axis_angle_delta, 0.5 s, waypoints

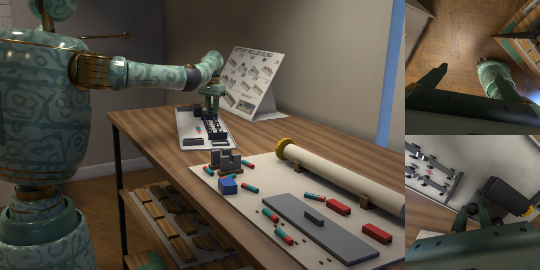R 664 -285 28, 0 0 -100, 5 100 0, 25. L 361 382 128, 0 0 -100, 0 -100 0, 110. Base. Camera -699 -1231 442, 77 56 -30, 59 -81 -1

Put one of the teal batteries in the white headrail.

right position: 0.1 0.0 0.0; gripper: 4.0
left position: 0.0 0.0 0.0
base: 0.0 0.0 0.0
